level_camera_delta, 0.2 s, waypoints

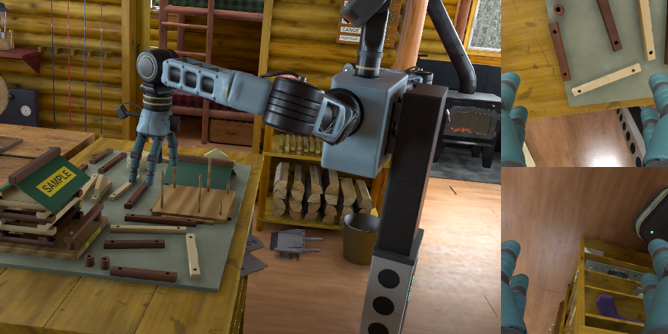R 424 494 1975, 0 100 0, 19 0 -98, 112, tips 19 -66 131, 19 66 131, -19 66 131, -19 -66 131. L -177 383 1021, -3 100 1, 24 0 97, 112, tips 19 66 131, 19 -66 131, -19 -66 131, -19 66 131. Base. Camera 629, 3 34 94, 100 -8 0

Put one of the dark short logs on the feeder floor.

R500500500i500500500 L498532464501488500500
